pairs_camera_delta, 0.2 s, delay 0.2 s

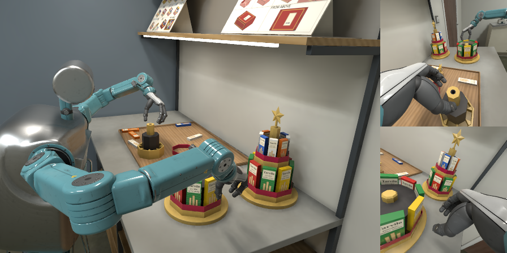R 108 198 816, -18 78 59, 87 -16 47, 34, tips 15 22 125, 21 71 126, 4 72 126. L -179 -32 1306, -22 96 -17, -93 -15 35, 55, tips 15 -12 124, 21 -81 125, 4 -82 125. Base. Camera 568, 3 -95 -32

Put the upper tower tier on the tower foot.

R: position x=+0 y=+0 z=+0 grip=-1 thumb thumb_x=+0 thumb_y=+0 thumb_z=+0 index index_x=+0 index_y=+0 index_z=+0 middle middle_x=+0 middle_y=+0 middle_z=+0 | L: position x=-1 y=+4 z=-1 rotation rx=+0.0 ry=+0.0 rz=+0.2 grip=+1 thumb thumb_x=+0 thumb_y=+0 thumb_z=+0 index index_x=+0 index_y=+0 index_z=+0 middle middle_x=+0 middle_y=+0 middle_z=+0 | base forward=+0 left=+0 turn_left=+0.0
